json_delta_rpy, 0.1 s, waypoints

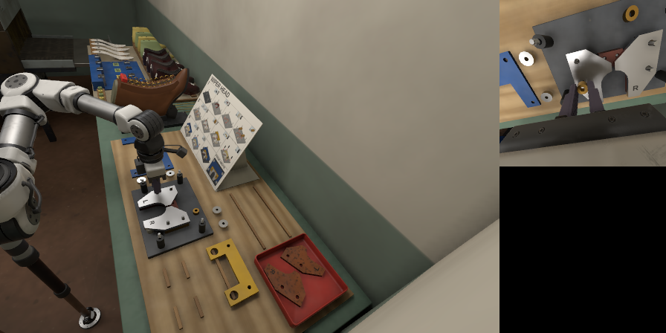R 543 113 83, 0 0 -100, 10 -100 0, 19. Base. Camera 533 -443 649, 39 65 -65, 91 -40 15

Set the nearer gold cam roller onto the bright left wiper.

{"arm": {"position": {"x": 0.1, "y": 1.5, "z": -7.2}, "rotation": {"roll": -0.3, "pitch": -0.4, "yaw": -0.1}, "grip": 0.00}, "base": {"forward": -0.6, "left": 0.0, "turn_left": 0.0}}
